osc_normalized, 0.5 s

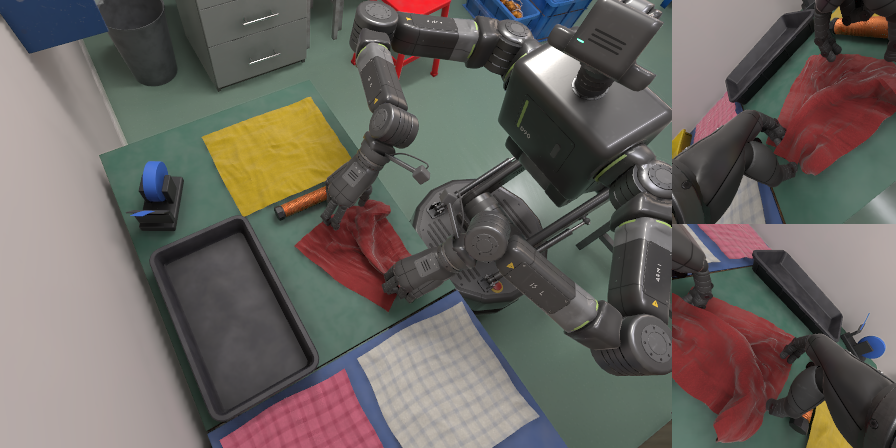R 612 -56 841, 0 0 -100, 98 21 0, 67, tips 15 6 124, 24 87 125, 6 87 125, -10 40 66, -21 39 60. L 582 132 821, -1 0 -100, -98 19 1, 30, tips 15 -24 125, 23 -70 126, 7 -69 125, -10 -40 66, -21 -39 59. Base. Camera 892 291 1644, -27 -37 -89, -87 48 7

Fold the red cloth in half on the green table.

[0.000, 0.000, 0.000, 0.000, 0.000, 0.000, -0.40, 0.000, 0.000, 0.000, 0.000, 0.000, 0.000, 0.000, 0.000, 0.000, 0.000, 0.000, 0.000, 0.000, 0.000, 0.000, 0.364, 0.004, 0.142, -0.050, -0.283, 0.000, 0.38, 0.000, 0.000, 0.000, 0.000, 0.000, 0.000, 0.000, 0.000, 0.000, 0.000, 0.000, 0.000, 0.000, 0.000, 0.000, 0.000, 0.000, 0.000]
